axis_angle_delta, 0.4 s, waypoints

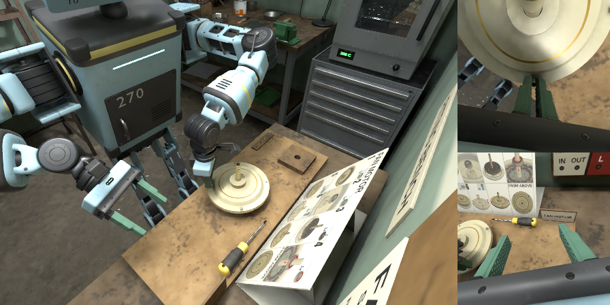R 478 -244 230, 75 32 -58, 40 -92 1, 73. L 412 -25 86, 0 0 -100, 57 -82 0, 8. Base. Camera 807 -335 694, -50 51 -69, 73 69 -2

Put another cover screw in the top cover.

right position: 0.0 0.0 0.0
left position: 0.0 0.0 -0.7; gripper: 0.0
base: 0.0 0.0 0.0
